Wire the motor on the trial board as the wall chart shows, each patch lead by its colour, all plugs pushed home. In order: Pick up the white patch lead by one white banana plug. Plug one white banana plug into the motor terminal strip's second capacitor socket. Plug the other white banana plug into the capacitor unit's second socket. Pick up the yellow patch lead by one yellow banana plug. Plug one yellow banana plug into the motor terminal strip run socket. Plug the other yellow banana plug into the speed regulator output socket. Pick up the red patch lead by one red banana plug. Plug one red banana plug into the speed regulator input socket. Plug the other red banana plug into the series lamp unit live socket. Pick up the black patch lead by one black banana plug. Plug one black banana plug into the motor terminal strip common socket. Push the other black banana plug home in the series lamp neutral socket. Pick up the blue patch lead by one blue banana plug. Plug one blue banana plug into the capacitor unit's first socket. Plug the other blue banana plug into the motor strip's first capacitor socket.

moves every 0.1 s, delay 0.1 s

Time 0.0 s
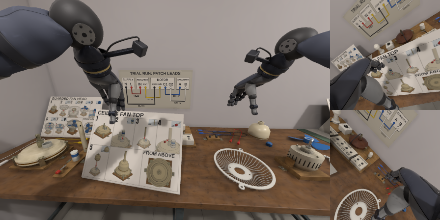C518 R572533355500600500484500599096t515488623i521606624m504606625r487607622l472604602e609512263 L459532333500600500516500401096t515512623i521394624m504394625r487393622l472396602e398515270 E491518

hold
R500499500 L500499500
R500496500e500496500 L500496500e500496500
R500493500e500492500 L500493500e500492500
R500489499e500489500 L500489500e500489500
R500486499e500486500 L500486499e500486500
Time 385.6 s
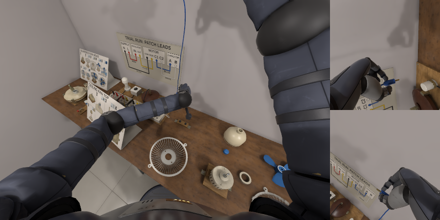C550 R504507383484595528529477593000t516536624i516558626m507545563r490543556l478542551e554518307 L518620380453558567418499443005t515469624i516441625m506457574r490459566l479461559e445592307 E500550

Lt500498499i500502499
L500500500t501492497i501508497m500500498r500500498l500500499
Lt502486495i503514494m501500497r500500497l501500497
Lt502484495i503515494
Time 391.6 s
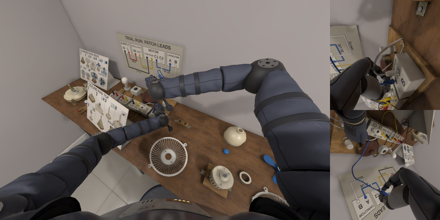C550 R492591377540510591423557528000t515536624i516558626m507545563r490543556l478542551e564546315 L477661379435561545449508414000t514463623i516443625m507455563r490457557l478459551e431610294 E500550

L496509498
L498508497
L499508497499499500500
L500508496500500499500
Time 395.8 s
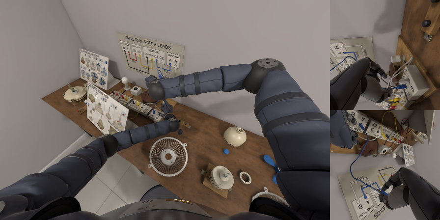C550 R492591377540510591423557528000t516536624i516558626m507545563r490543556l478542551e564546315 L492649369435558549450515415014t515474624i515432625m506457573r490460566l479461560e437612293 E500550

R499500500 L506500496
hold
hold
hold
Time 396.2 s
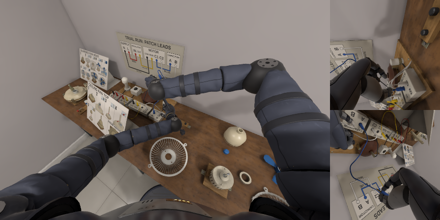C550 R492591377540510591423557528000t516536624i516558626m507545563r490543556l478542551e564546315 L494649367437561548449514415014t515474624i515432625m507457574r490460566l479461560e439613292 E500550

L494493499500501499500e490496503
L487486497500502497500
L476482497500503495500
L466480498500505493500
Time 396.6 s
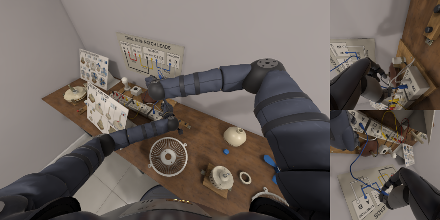C550 R492591377540510591422557528000t516536624i516558626m507545563r490543556l478542551e564546315 L490646367440563549448515416014t515474624i515432625m507457574r490460566l479461560e433612293 E500550

L459477500501507491500
L455475502502508491500e439485489
L456472505502508490500e441479487
L458469508502509490500e445475485
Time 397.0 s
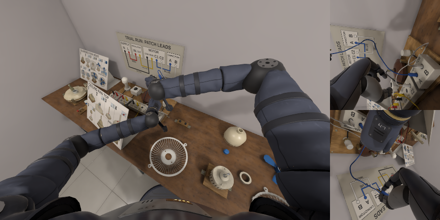C550 R492591377540510591423557528000t516536624i516558626m507545563r490543556l478542551e564546315 L473635368454569556441524423014t515474624i515432625m507457574r490460566l479461560e410608289 E500550

L461466511501509490500
L465464513501508489500
L471460516501508489500
L477458519499508491500
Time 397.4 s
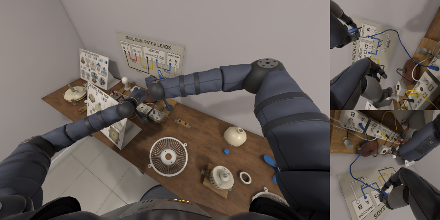C550 R492591377540510591423557528000t516536624i516558626m507545563r490543556l478542551e564546315 L458620373473574562437535431014t515474624i515432625m507457574r490460566l479461560e389596283 E500550

L486455521498506492500
L494454521497505492500e493467512
L504453519495503494500
L513454518494501495500
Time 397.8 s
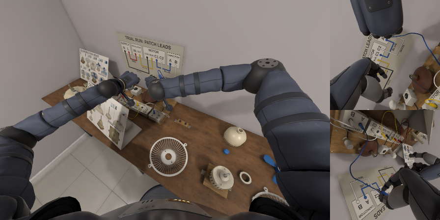C550 R492591377540510591423557528000t516536624i516558626m507545563r490543556l478542551e564546315 L453600382488578561435541435014t515474624i515432625m507457574r490460566l479461560e382582285 E500550

Rt501517494 L523457515492499497500
L530460512489497499500
L538464508487495501500
L542468504486493503500
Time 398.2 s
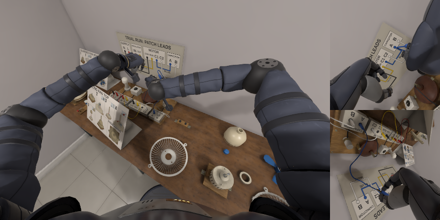C550 R492591377540510591423557528000t515536624i516558626m507545563r490543556l478542551e565546315 L464582388490587549439533428014t515474624i515432625m507457574r490460566l479461560e391571297 E500550

L546474498485490505500e554468534
L548481494484489505500e559468529
L546489490484488506500e560471522
L541497488484488507500
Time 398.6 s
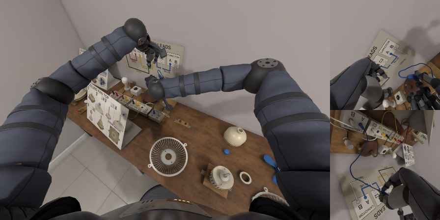C550 R492591377540510591423557528000t515536624i516558626m507545563r490543556l478542551e564547315 L483573386478594525449511415014t515473624i515432625m507457574r490460566l479461560e413558312 E500550

L529506488487490505500
L517513491491493503500
L504517496495496502500
L496518499
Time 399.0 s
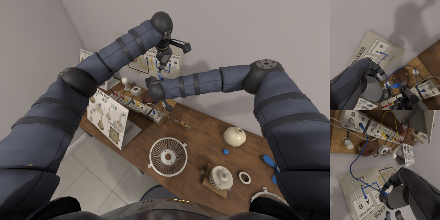C550 R492592377540510591423557528000t515536624i516558626m507545563r490543556l478542551e564547315 L494577380469595505460492409014t515473624i515432625m507457574r490460566l479461560e432553316 E500550

L493518501
L494518501
L496516500
L496512500
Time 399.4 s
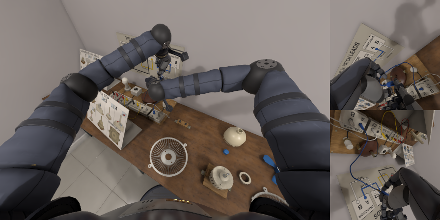C550 R492592377540510591423557528000t515536624i516558626m507545563r490543556l478542551e564547315 L492585380469595504461491408014t515473624i515432625m507457574r490460566l479461560e432557316 E500550

L497506500
L499502500
hold
hold
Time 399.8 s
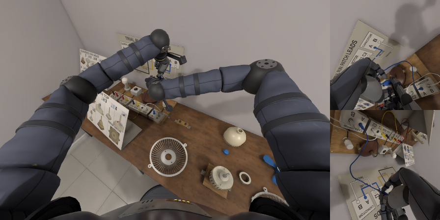C550 R492592377540510591423557528000t515536624i516558626m507545563r490543556l478542551e564547315 L491588381469595504461491408014t515473624i515432625m507457574r490460566l479461560e430559316 E500550

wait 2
L501500499
L502499498t500496500i500504500
Li500505500
Lt500496500i500505500
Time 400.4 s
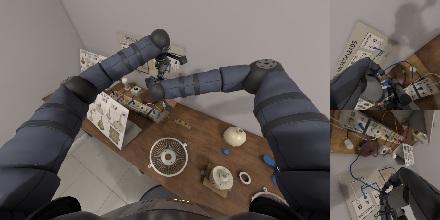C550 R492592377540510591423557528000t515536624i516558626m507545563r490543556l478542551e564547315 L491587380469595504461491408011t515472624i515434626m507457574r490460566l479461560e430559316 E500550

Lt500496500i500505500
Lt500496500i501505500
Lt500496500i501506500
Lt500496500i501506500
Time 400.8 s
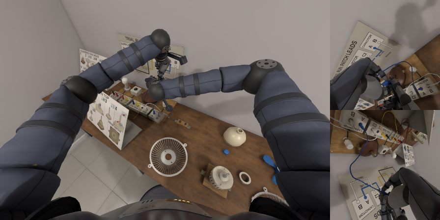C550 R492592377540510591423557528000t515536624i516558626m507545563r490543556l478542551e564547315 L491587380469595504461491408004t515467624i516440626m507457574r490460566l479461560e430559316 E500550

Lt500500499i500502500
Lt500494498i501507497m500500499r500500499l500500499
Lt501487495i502513494m500500497r500500497l500500497
Lt502483494i503517493
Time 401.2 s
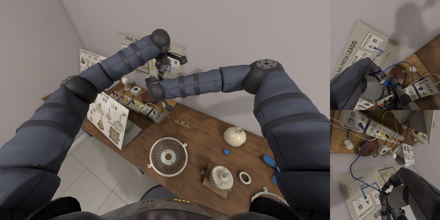C550 R492592377540510591423557528000t515536624i516558626m507545563r490543556l478542551e564547315 L491587380469595504461491408002t515466624i516442626m507456573r490460565l479461559e430559316 E500550

Li503516494m500500497r500500497l501500497
Lm500500497r500500497l501499497
Lm500500497
Lm500500497r500500497l500500498
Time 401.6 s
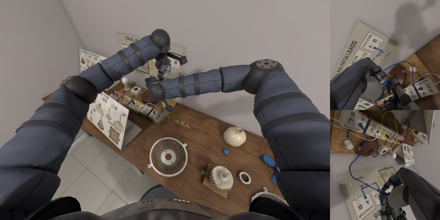C550 R492592377540510591423557528000t515536624i516558626m507545563r490543556l478542551e564547315 L491587380469595504461491408000t515465623i517443625m507456569r490460561l479460555e430559316 E500550

Lt501485495m500500497r500499497l500500498
hold
Rt502512496i502487496 Lm500500497r500499498l500499498
Rt501504499i501496499
Rt500499500i500501500 Lt502485495m500499498r500499498
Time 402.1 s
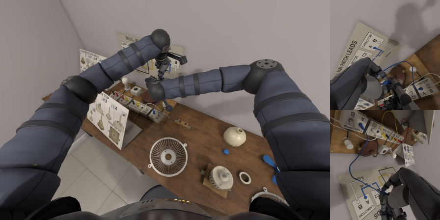C550 R492592377540510591423557528000t516536624i516558626m507545563r490543556l478542551e564547315 L491587380469595504461491408000t515465623i517442626m507456565r490459558l479460552e430559316 E500550

Rt500498500i500502500
Rt500497500i500503500 Lm500499499r499499499l500499499
Rt500496500i499504500
Rt500492500i499508499m500500502r500498503l500498504
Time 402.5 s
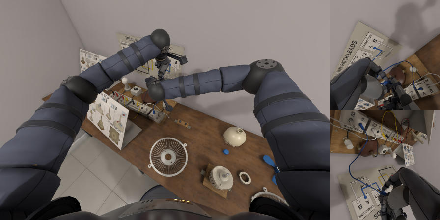C550 R492592377540510591423557528005t515533624i516561626m507545563r490543556l478542551e564547315 L491587380469595504461491408001t515465624i517443626m507455563r490458556l478459551e430559316 E500550

Rt500494500i499506499m500499507r500497504l500499503
Rm500499505r500498506l501498506
Rl501499503
R500500498m499499504l500500502 L500500499501501500500
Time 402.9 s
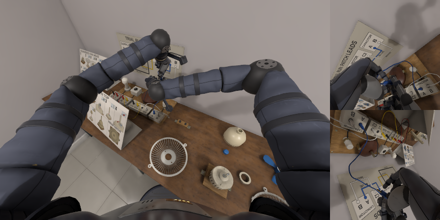C550 R492592377540510591423557528014t515527624i515568625m507544569r490540561l478540555e564547315 L491587380469595504461491408001t515465624i517443626m507455563r490458556l478458551e430559316 E500550

R500500489500500502500r500500502l500500502 L502502498500502500500
R500502479499499505500r500500502 L506504496500504499500
R507507471498497508500i500499500m500500502r500500502 L514507492500510497500
R517512467497495511500m500501502r500500502l500500502 L521510489500515495500
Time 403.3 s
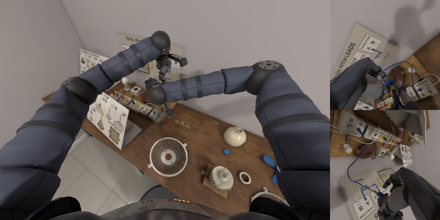C550 R492593371538513592419553526014t515526624i515568625m506542572r490540564l478540558e566548315 L494589379471595506456492411001t515465624i517443626m507455563r490458556l478458551e430560316 E500550

R527518466496492513500 L526512488502519494500e494514498
R534522466495491514500l501500501 L529513489504521492500e491515497
R537524468492492514500 L529511492507521491500t503485495r500499499
R537525471490493514500e560516466 L528508496510519490500
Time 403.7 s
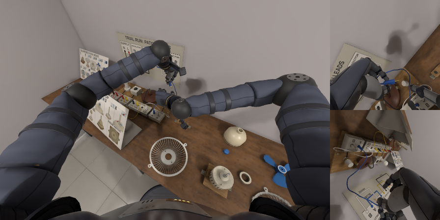C550 R503601356523526594408537513014t515526624i515568625m506543574r490540566l479540559e586554309 L505593375483597517431501427001t515465624i517443626m507455563r490458556l478458551e427565315 E500550

R537527473489494514500e555513461 L524505500514517489500
R537528476488496513500 L521503504517515489500
R537527479485498512500 L516501510519511488500
R537526482483501511500 L512499516522507487500
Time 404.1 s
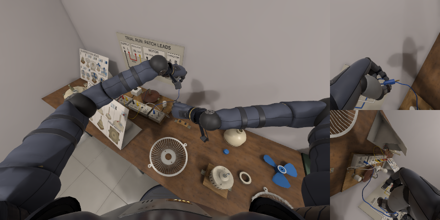C550 R519614344509546589402518501014t515526624i515567625m506543574r490540566l479540559e611561292 L517595376505592540418527449001t516465624i517443625m507455563r490457556l478458551e424574313 E500550

R534523486483505510500 L505497520524502488500
R530519489482509510500 L499497523524498488500
R527514493482512510500 L491497526523494489500
R524509497482515509500 L485500528522490491500
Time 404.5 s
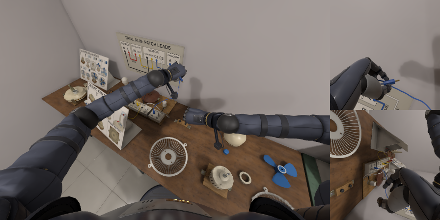C550 R533624338507568573400503507014t515526624i515567625m506543574r490540566l479540559e623561277 L519593387520570568425556465001t516465624i517443625m507455563r490457556l478458551e422586308 E500550

R521503501484518509500 L479502527519486493500
R519498503485521509500 L474506526516483494500
R516493505487522509500 L470510523512481497500
R514488507489522510500e501494497 L467515519508480499500
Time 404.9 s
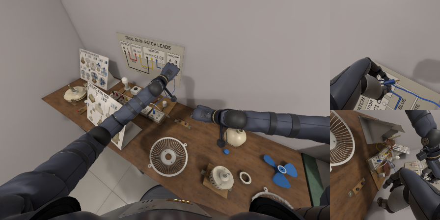C550 R543625337513585551407493535014t515526624i515567625m506543574r490540566l479540559e626559271 L509593399510548587438571468001t516465624i517443625m507455563r490457556l478458551e430605298 E500550

R513484508491522511500 L464519515504480501500
R512481509492522511500 L463523512501480503500
R511478510493522512500 L462526508498481505500e514511487
R511476511494522513500 L462530504494481506500e499504495
